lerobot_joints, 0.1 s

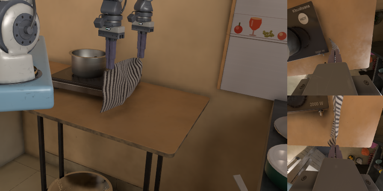R joints -48 34 103 0 44 6, 575 137 211, 0 0 -100, 67 -75 0, 2. L joints 12 38 95 0 47 30, 737 281 210, 0 -1 -100, 68 -74 1, 2. Torso joints 752. Camera 339 -823 488, 33 87 -36, 94 -33 8
{"right_j1.pos": -47.6, "right_j2.pos": 33.6, "right_j3.pos": 103.1, "right_j4.pos": -0.1, "right_j5.pos": 43.5, "right_j6.pos": 5.9, "right_grip.pos": 2, "left_j1.pos": 12.1, "left_j2.pos": 37.6, "left_j3.pos": 95.3, "left_j4.pos": 0.4, "left_j5.pos": 47.0, "left_j6.pos": 30.2, "left_grip.pos": 2, "t1.pos": 752.1}

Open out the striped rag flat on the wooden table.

{"right_j1.pos": -47.7, "right_j2.pos": 33.4, "right_j3.pos": 103.0, "right_j4.pos": 0.0, "right_j5.pos": 43.9, "right_j6.pos": 5.7, "right_grip.pos": 4, "left_j1.pos": 12.2, "left_j2.pos": 37.3, "left_j3.pos": 95.5, "left_j4.pos": 0.1, "left_j5.pos": 47.3, "left_j6.pos": 29.9, "left_grip.pos": 4, "t1.pos": 752.1}
